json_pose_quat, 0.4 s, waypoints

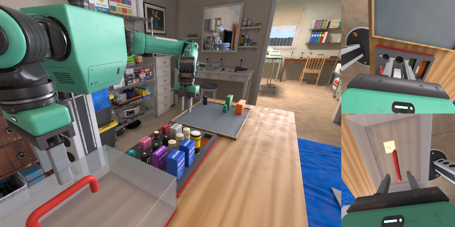R 365 -461 409, 0 1 -100, -97 25 0, 46. L 463 121 314, -1 0 -100, 97 -26 -1, 28. Camera 627 -613 608, -29 88 -39, 95 31 -1
{"right": {"position": [0.365, -0.461, 0.409], "rotation": [0.003, -0.614, 0.790, 0.001], "gripper": 0.046}, "left": {"position": [0.463, 0.121, 0.314], "rotation": [0.003, -0.793, -0.610, 0.003], "gripper": 0.028}}

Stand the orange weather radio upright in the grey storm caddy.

{"right": {"position": [0.364, -0.461, 0.409]}, "left": {"position": [0.559, 0.234, 0.317], "rotation": [0.003, -0.792, -0.610, 0.001], "gripper": 0.052}}
